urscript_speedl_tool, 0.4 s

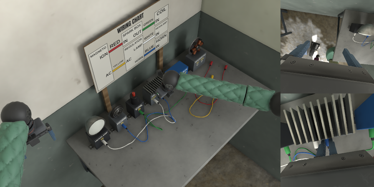R 44 1238 942, -22 94 25, 73 -1 68, 12. L -432 936 496, 0 100 0, 80 0 60, 110. Base. Camera 1288, -4 79 61, 100 6 0

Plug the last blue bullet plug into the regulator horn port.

speedl(in_tool([0.038, -0.001, 0.011, 0.00, 0.13, 0.00]), a=5) # right
rq_move(254) # right
speedl(in_tool([-0.007, 0.001, -0.005, 0.00, 0.01, 0.00]), a=5) # left
rq_move(0) # left
set_base([-0.001, 0.000, -0.004])
